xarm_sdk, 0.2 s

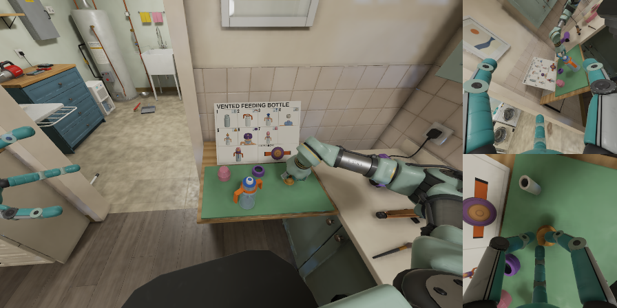R 499 -389 55, 38 -15 -91, -85 33 -40, 20, tips 0 -18 147, 15 9 147, -15 9 147. L 402 264 357, 23 -97 -7, -91 -19 -37, 142, tips 0 82 147, 71 -41 147, -71 -41 147. Base. Camera 106 -20 593, 73 -19 -66, -25 -97 0
right.set_servo_cartesian([499.3, -389.1, 54.8, -156.2, -0.1, -111.0])
right.set_gripper_position(117)
right.move_thumb(0.0, -18.0, 146.5)
right.move_index(15.3, 8.9, 147.0)
right.move_middle(-15.5, 8.8, 146.8)
left.set_servo_cartesian([402.0, 263.9, 357.1, -100.8, -68.1, -156.4])
left.set_gripper_position(850)
left.move_thumb(0.0, 82.0, 146.6)
left.move_index(71.1, -41.0, 146.5)
left.move_middle(-71.1, -41.0, 146.5)
base.move(0.0, 0.0, 0.0)

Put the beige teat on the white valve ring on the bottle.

right.set_servo_cartesian([499.3, -389.2, 54.9, -156.2, -0.1, -111.0])
right.set_gripper_position(59)
right.move_thumb(0.0, -13.0, 146.5)
right.move_index(10.3, 5.9, 147.0)
right.move_middle(-10.5, 5.8, 146.9)
left.set_servo_cartesian([402.2, 263.8, 357.0, -100.8, -68.1, -156.5])
